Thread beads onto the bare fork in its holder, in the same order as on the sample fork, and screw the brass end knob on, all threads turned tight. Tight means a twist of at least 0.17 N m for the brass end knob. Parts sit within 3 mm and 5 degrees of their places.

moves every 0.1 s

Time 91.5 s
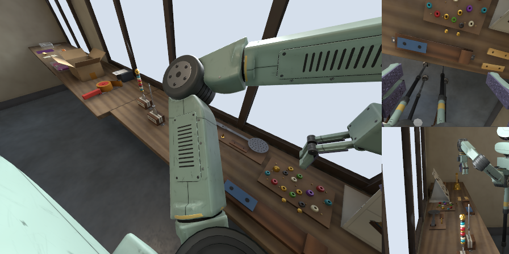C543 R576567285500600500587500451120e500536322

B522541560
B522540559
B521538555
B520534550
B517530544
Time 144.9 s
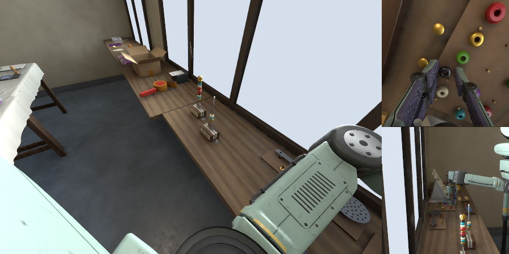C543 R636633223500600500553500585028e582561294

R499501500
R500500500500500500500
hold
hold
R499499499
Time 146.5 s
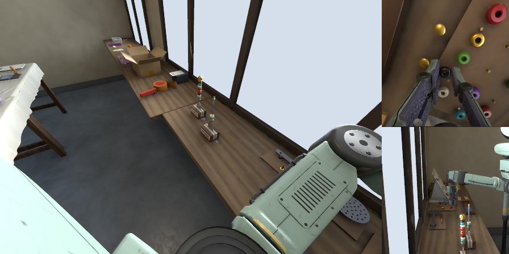C543 R636633223500600500553500585019e582561294

R501490501
R501478502
R499467504
R495461509
R485459522
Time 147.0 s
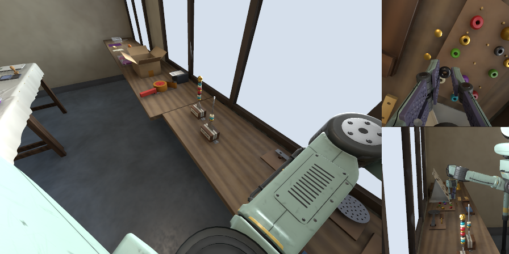C543 R634617226500600500553500585018e579555296

R475463536
R468471546
R464479552500499501500
R463484553
R463484554
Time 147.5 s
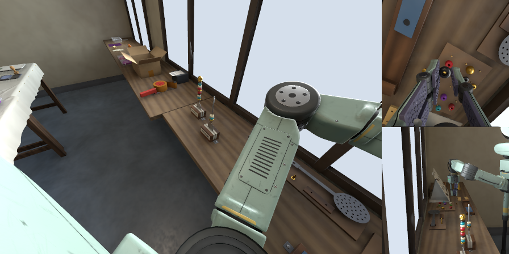C543 R616604252501600500552500586018e555547314

R463484554
R463484553e444506526
R463484553
R463484553500499501500
R464484553
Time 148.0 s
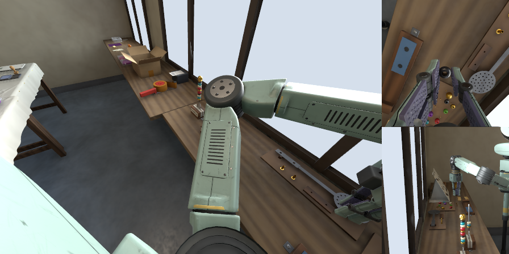C543 R596594281501600499551500586018e523549327

R464485553
R463484555e445502501
R463484554e445493494
R464484553501499501500e450495492
R463484553e452490487
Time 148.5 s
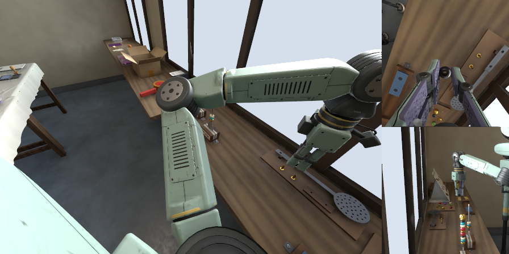C543 R576585310501600500550500586018e493550327

R464484554e458491486
R464483553e465496487
R463484554e469491484
R464484553e475490485
R464483552501499500500
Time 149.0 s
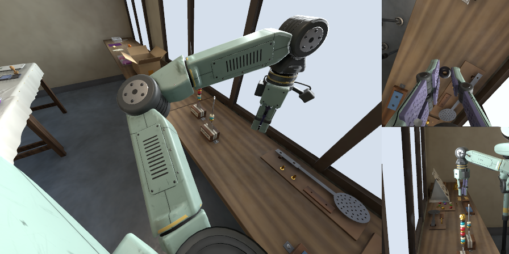C543 R556576339500600500550500586018e474546319

R463484554
R463485554500499501500e491489490
R464486553e496485491
R465488552
R466492551
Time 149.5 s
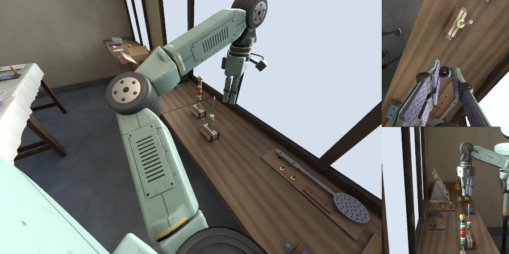C543 R535568367501600499549501587018e470543316

R471497543
R477499535502499501500
R482501528
R488502520
R494502511
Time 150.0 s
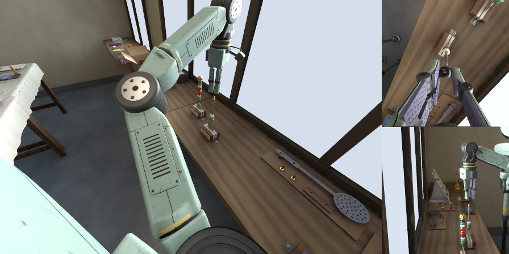C543 R525568382500600500549500587018e473544318

hold
hold
R500500500
R500501500
R502506499
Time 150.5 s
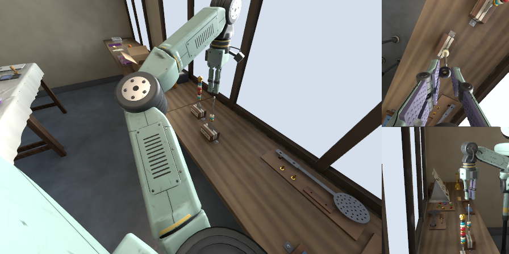C543 R525568383500600500549500587018e474544318

R503511499
R502513500
R501512500
R500510500
R500509500
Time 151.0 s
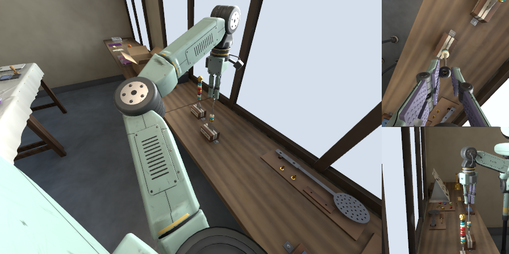C543 R526575383500600500549500587018e472547319

R500510500
R500513500
R500520500
R500526500
R500532500e490513499
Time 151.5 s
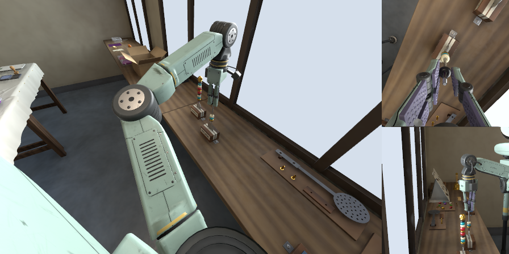C543 R526585383500600500548500587018e469551319

R500534500e490506496
R500531500e492504497
R500524500500500499500
R500515500
R500508500500500500511
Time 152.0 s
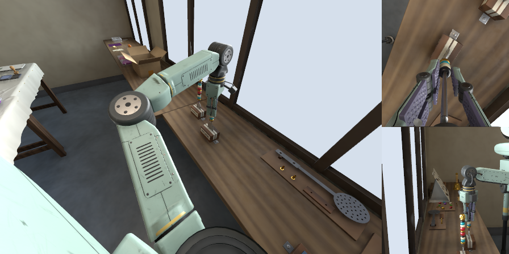C543 R526598383500600500549500587019e465555318

R500503499
hold
hold
hold
hold
R500487500
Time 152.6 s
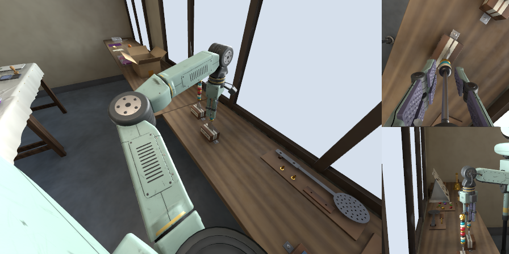C543 R526599382500600500549500587030e465556318

R500472501
R500459500500496500500
R501453498500490500500
R507447492500484500500
R516451482500481500500
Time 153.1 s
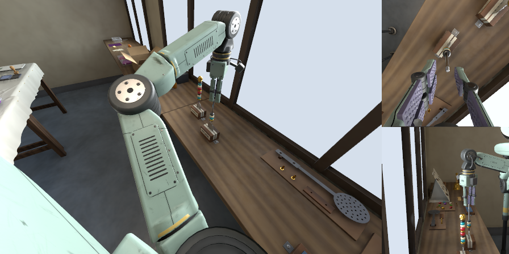C543 R528574380500600500532500595030e470545317

R529470468500479500500
R538494457500478500500
R542507453500478500500
R543512451499478500500e504495499
R542514452499478500500e508501504
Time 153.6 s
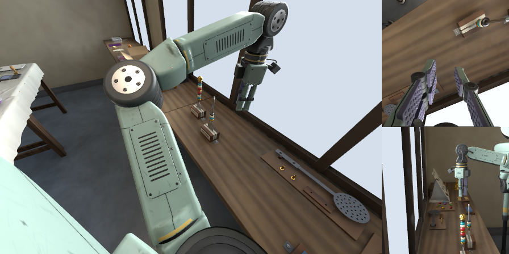C543 R549572356499600501492499600030e473536314

R542515452499479499500e512506509
R543515451499479499500e516506511
R542516452499478500500e521507513
R544516451499478499500e527506513
R544515452500478499500e532509515
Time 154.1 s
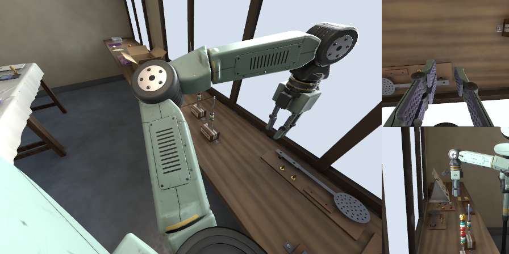C543 R572580330500600501452499588030e483538319

R542515453500478500500e536509515
R543516451499478499500e541508513
R542515452499478499500e544505509
R543515451499478499500e549506507
R543515453500478499500e551505503
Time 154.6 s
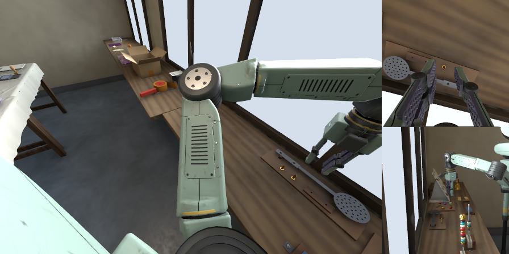C543 R596588304500600500421500561030e507542325

R542515453500479500500e553507500
R543514452500478499500e556508497
R542515453499478499500e556510493
R543515452499478499500e556505486
R543515452500478499500e556508482
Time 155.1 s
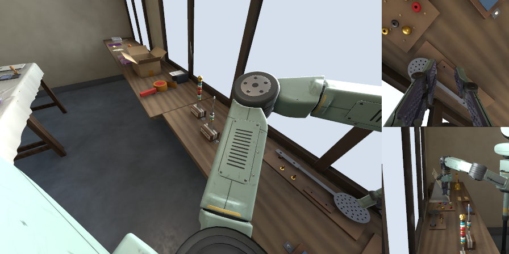C543 R619597278499600500403499524030e538545322

R542514452500478499500e556512479
R542515453500478499500e553509474
R543515453500478499500
R543515453500478499500
R544514452500478499500
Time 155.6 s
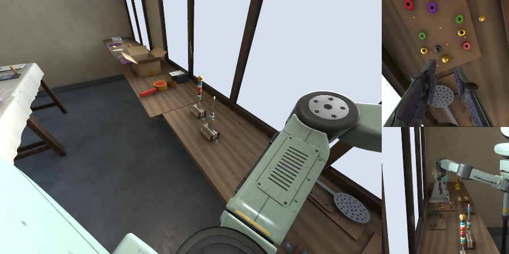C543 R642605252499600500401499483030e567548306

R543515453500478499500
R540517456500483498500
R537520459500488498500
R529525469500493499500
R521528479
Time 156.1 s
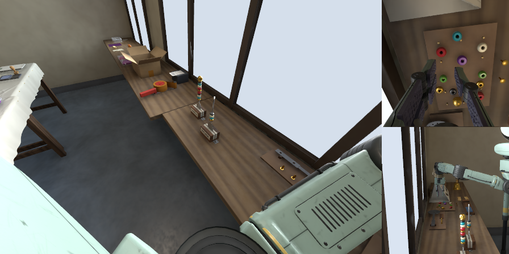C543 R661616230498600501408499460030e587554283

R512526491
R505520497
R502511500
R501504501
hold
